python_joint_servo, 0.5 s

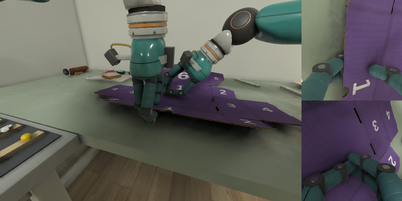R joints 88 45 -62 90 93 -51 1, 549 49 822, 7 67 -74, 55 59 59, 0, tips 0 -2 143, 12 3 147, -12 4 146. L joints 101 52 -75 125 77 -86 -90, 404 68 823, 12 -2 -99, 99 -10 13, 28, tips 0 34 131, 12 0 148, -12 -22 129. Torso joints 396. Base. Head 13 25. Camera 185 21 954, 88 20 -42, 23 -97 0
right.servo_j([1.535, 0.787, -1.088, 1.577, 1.620, -0.889, 0.012])
right.gripper.move(0.000)
right.move_thumb(0.000, -0.002, 0.143)
right.move_index(0.012, 0.003, 0.147)
right.move_middle(-0.012, 0.004, 0.146)
left.servo_j([1.763, 0.909, -1.307, 2.188, 1.341, -1.507, -1.564])
left.gripper.move(0.028)
left.move_thumb(0.000, 0.034, 0.131)
left.move_index(0.012, 0.000, 0.148)
left.move_middle(-0.012, -0.022, 0.129)
torso.move(0.396)
base.move(0.000, 0.000, 0.000)
head.move(0.228, 0.437)

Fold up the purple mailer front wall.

right.servo_j([1.529, 0.772, -1.099, 1.552, 1.622, -0.895, -0.001])
right.move_thumb(0.000, -0.001, 0.143)
right.move_index(0.012, -0.003, 0.145)
right.move_middle(-0.012, -0.003, 0.144)
left.servo_j([1.791, 0.925, -1.282, 2.159, 1.388, -1.519, -1.626])
left.gripper.move(0.026)
left.move_index(0.012, 0.004, 0.147)
